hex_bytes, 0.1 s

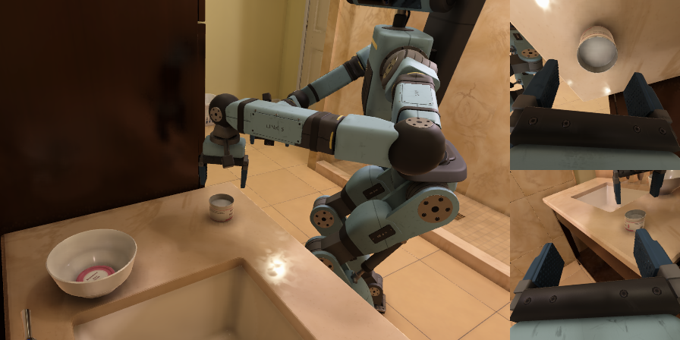R 71 404 1043, -5 0 -100, -100 0 5, 94. L -50 428 811, 0 100 0, -100 0 5, 86. Camera 1396, 3 44 90, 100 -6 0

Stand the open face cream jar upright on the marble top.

8008017FF80080080000D7DC782728800800800000
